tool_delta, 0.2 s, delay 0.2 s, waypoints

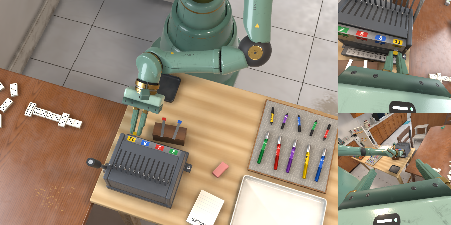R -258 978 984, 35 33 -88, -94 9 -34, 110. L -123 1279 523, -25 62 -74, -95 0 32, 11. Camera 1361, -2 91 41, 100 2 0

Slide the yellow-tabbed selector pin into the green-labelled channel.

R500499500500500500500 L482502478498500499489
